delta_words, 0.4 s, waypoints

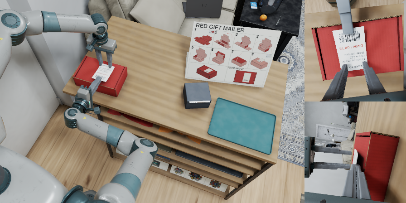R -236 1054 765, 29 21 93, -6 98 -20, 0. L -209 1045 860, 0 100 0, -95 0 30, 40. Base. Camera 2003, 2 85 52, 100 -3 0

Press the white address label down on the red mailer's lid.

R left 1 down 1 close 1 L left 1 down 15 tipaway 0 B500500500
